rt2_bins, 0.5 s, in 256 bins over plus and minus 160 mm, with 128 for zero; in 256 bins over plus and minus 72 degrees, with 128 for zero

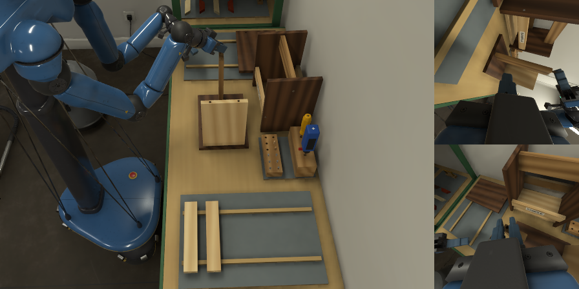R 570 160 297, 61 44 -66, 59 -81 0, 14. L 458 319 144, 59 -73 -35, 22 -27 94, 0. Base. Camera 526 -1026 1278, 1 59 -80, 100 -2 0

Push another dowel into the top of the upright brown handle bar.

0 133 121 139 128 128 128 217 128 128 128 128 128 128 255 128 128 128
